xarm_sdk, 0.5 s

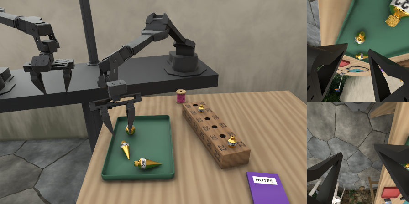R 403 -96 136, 3 -2 -100, 1 100 -2, 66. L 602 107 65, 50 7 -86, -15 99 0, 43. Camera 1200 108 458, -88 14 -45, 19 98 -5
right.set_servo_cartesian([403.4, -96.4, 136.3, -178.6, 1.5, 179.7])
right.set_gripper_position(850)
left.set_servo_cartesian([601.6, 107.5, 64.6, 180.0, 30.6, -171.6])
left.set_gripper_position(552)

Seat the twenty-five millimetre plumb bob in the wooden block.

right.set_servo_cartesian([403.1, -96.6, 136.2, -178.6, 1.5, 179.7])
left.set_servo_cartesian([605.7, 108.0, 44.9, 179.7, 30.5, -172.1])
